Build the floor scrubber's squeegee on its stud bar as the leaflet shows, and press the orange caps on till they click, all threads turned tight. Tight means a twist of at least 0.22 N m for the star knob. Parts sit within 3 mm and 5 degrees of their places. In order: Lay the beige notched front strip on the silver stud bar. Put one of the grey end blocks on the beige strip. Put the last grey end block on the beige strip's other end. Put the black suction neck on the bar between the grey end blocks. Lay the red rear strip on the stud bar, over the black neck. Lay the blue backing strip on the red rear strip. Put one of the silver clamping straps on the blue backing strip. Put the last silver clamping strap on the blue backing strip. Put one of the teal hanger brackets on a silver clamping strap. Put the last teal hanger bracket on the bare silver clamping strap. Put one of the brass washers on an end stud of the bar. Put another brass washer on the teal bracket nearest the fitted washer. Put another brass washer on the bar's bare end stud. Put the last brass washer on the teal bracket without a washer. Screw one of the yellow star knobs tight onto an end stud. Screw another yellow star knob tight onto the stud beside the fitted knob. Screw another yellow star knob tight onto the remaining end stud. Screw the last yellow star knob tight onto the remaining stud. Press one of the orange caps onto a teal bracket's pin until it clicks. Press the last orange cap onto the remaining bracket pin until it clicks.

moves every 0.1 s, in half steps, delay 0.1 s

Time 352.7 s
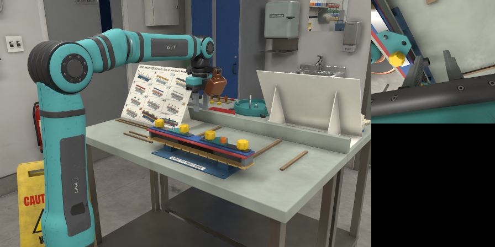C516 R514574557500600499573501568038

R443520650503472500500
R445540642503474500500
R452570626501476502500
R460600605501480502500
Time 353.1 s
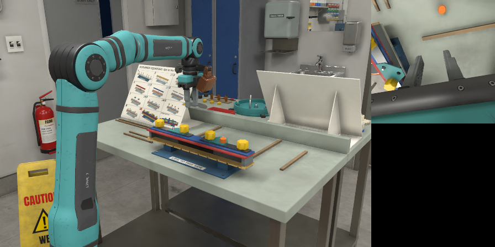C516 R505576581500600499561500579038

R471620573501486502500
R481626544
R491606520
R497578507
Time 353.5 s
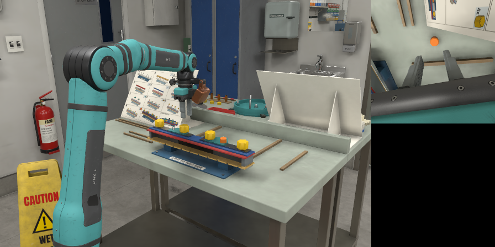C516 R500594596500600499554501584038

R500544500
hold
hold
hold
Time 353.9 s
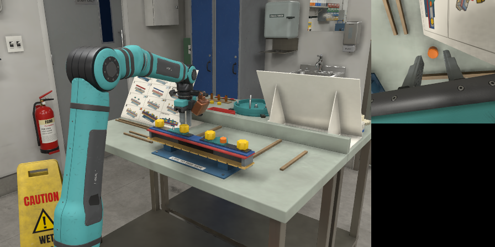C516 R499604597500600500553501585038

R499498498
hold
R499504498
R499516498
R499528498
R499534498502498499500
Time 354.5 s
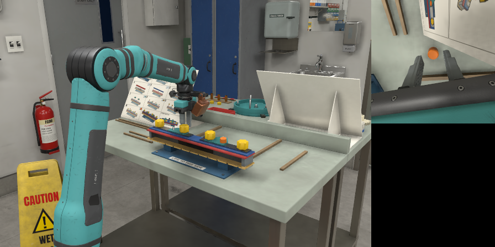C516 R499605597500600500553500584038

R499530498
R499520498
R499510498500500500500
hold
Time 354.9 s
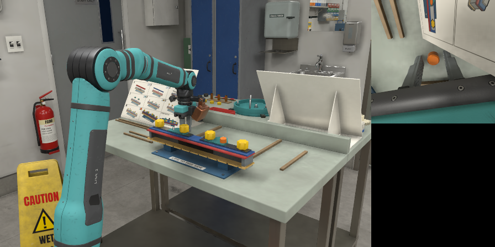C516 R499611597500600500553500585038

hold
R499498498500500500462
hold
hold
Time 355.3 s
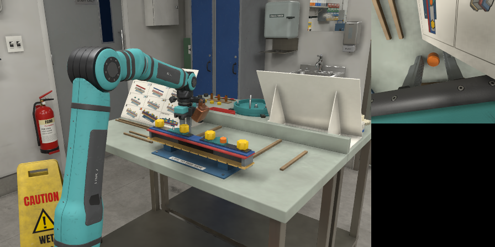C516 R499611597500600500553500585028

hold
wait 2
R499478498
R499456498
R499420498
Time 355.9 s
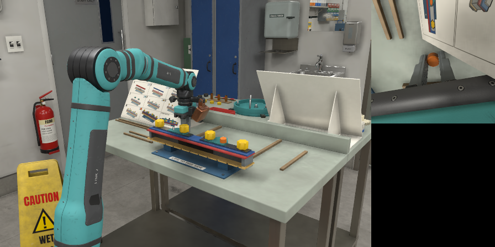C516 R499610597500600500553500585021

R499392494
R496370482500496500500
R492366460500490500500
R485384427500478500500
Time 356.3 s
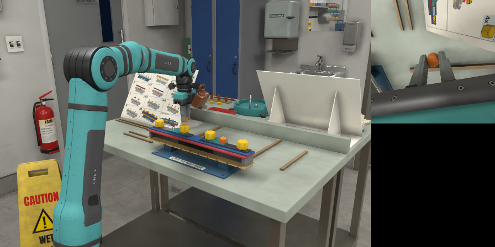C516 R499593596500600500552500585021

R480412396500470500500
R473448369500462500500
R469474357500460500500
R468492350500458500500
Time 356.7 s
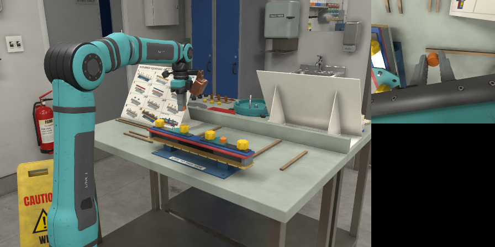C516 R496580579500600501537500593021

R470498351498458501500
R470504359498460501500
R475508372498464499500
R479516404500472498500
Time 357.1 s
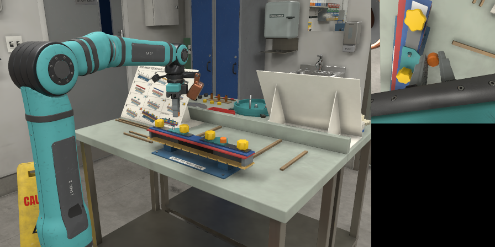C516 R491580555500600500514500599021

R486520435500482500500
R491516467500490500500
hold
hold
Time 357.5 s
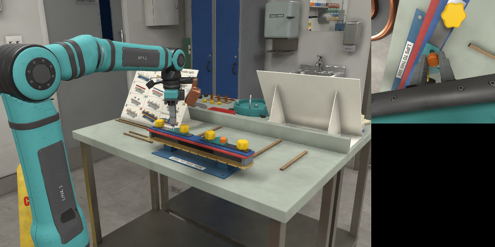C516 R489583545500600500504500600021

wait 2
R500506498
R500516498
R500522498
R500520498
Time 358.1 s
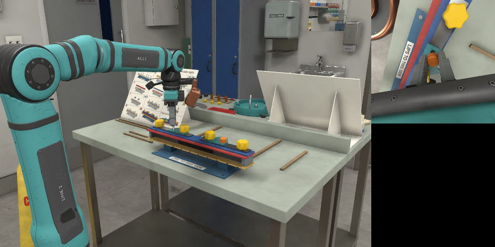C516 R489584545500600500503500600021

R498518498
R498514498
R498514500
R500514500
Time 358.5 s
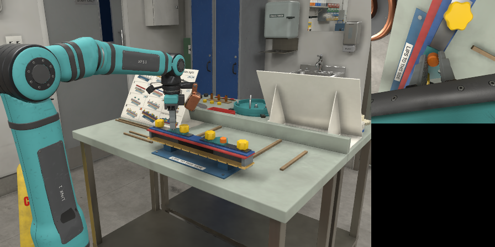C516 R489588545500600500503500600021

R500514498
R500516498
R500516498
hold
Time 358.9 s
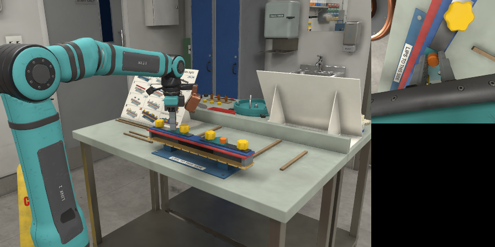C516 R489588545500600501503499600021

hold
R500504498
R500496498
R500494498
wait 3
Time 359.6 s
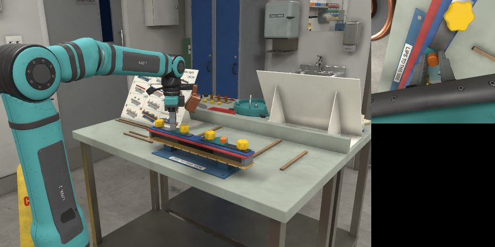C516 R489588545500600500503500600021

R500496498
R500498498498500500510
R500500498
hold
hold
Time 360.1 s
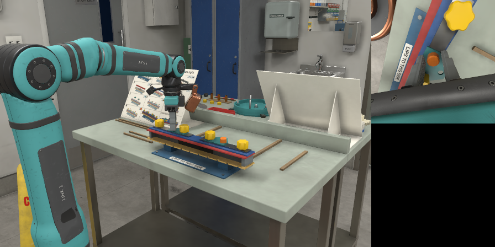C516 R489588545500600500503500600031

R498494498
R498476498
R498452498
R498420498
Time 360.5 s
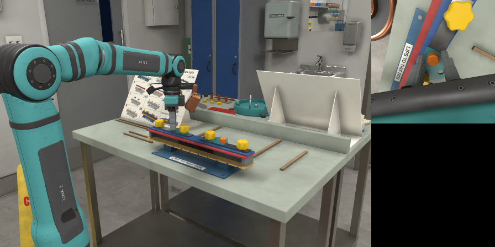C516 R489587545500600500503500600031

R498396498
R500382500
R500382500
R500400498
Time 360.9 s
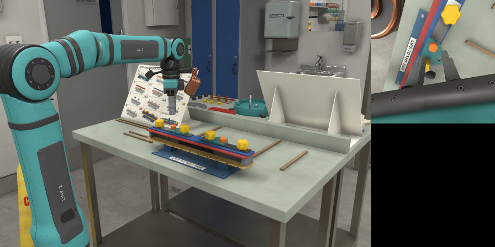C516 R489571545500600500503500600031

R498424498
R498454498
hold
hold
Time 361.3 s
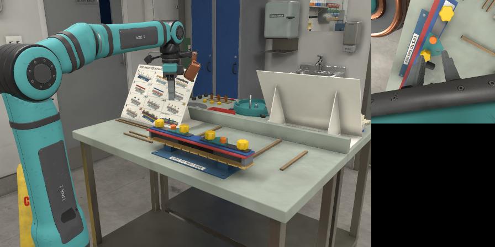C516 R489559545500600500503500600031

R500496498
hold
hold
hold
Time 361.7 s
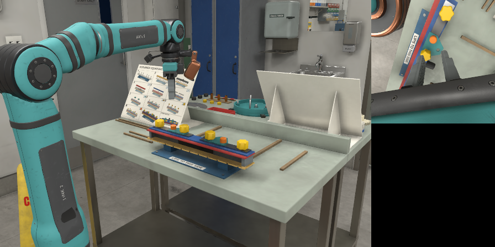C516 R489559545500600500503500600031

R498498498
hold
hold
hold
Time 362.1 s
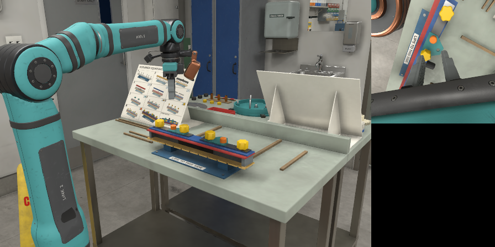C516 R489559545500600500503500600031

done
